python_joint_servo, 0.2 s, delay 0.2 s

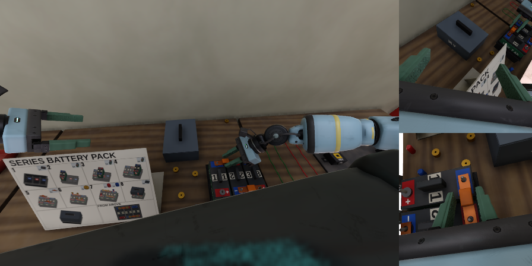R joints 98 67 -116 120 -68 29 -56, 367 -188 126, 8 70 -70, 99 -11 1, 34. L joints 47 68 -20 118 -74 64 -30, 446 259 334, 36 -74 -57, -90 -43 -1, 110. Torso joints 494. Base. Camera 121 -17 615, 64 -14 -75, -22 -98 0
right.servo_j([1.716, 1.176, -2.021, 2.090, -1.180, 0.508, -0.981])
right.gripper.move(0.034)
left.servo_j([0.827, 1.180, -0.343, 2.052, -1.289, 1.109, -0.516])
left.gripper.move(0.110)
torso.move(0.494)
base.move(0.000, 0.000, 0.000)

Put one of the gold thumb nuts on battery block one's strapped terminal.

right.servo_j([1.951, 1.072, -2.100, 2.187, -1.407, 0.590, -0.558])
right.gripper.move(0.039)
left.servo_j([0.834, 1.182, -0.339, 2.052, -1.285, 1.112, -0.516])
torso.move(0.492)
